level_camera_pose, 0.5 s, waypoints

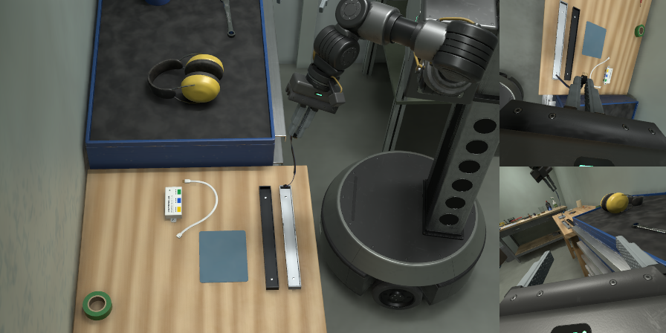R 191 1504 1780, -31 7 -95, -95 4 32, 110. L 148 1369 1196, -35 87 -34, -93 -36 1, 9. Camera 1634, 3 78 62, 100 -3 0
R548876695469507405405504532110 L537842549465587466407464501009

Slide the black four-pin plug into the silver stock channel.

L537842549465587466407464501000
